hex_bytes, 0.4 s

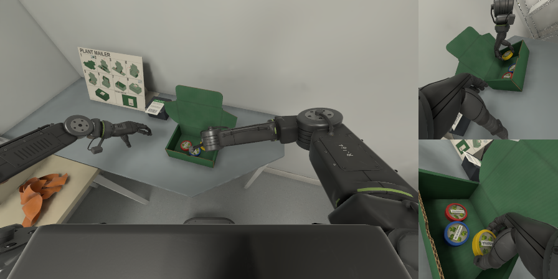R -19 569 354, 0 100 0, -22 0 98, 52, tips 13 6 104, 18 71 105, 3 72 105, -10 68 102, -23 68 92. L -298 497 334, 15 98 10, -82 18 -54, 81, tips 12 10 103, 18 -89 104, 3 -90 105, -11 -90 102, -23 -88 86. Base. Head 0 56. Camera 638, 0 83 56, 100 0 0

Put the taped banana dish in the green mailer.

7F87FB80980080080089880080080080080080080080080080080080080080080080080080080080080001B800800800800800800800800800800800800800800800800800800800800
